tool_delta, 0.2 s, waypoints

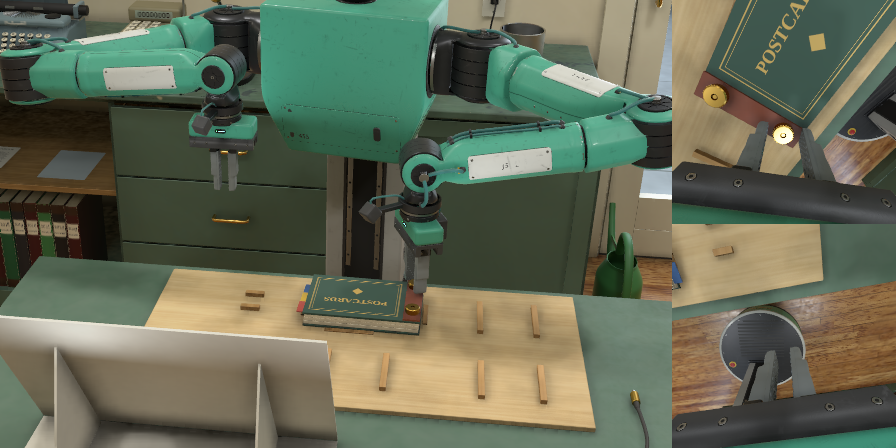R -183 761 1648, 0 100 1, -99 0 11, 15. L 147 860 1488, 0 100 0, -26 0 97, 36. Base. Camera 915, 1 45 89, 100 -2 0

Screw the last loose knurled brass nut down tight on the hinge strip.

R500500500 L500500498500500500500 B500500500
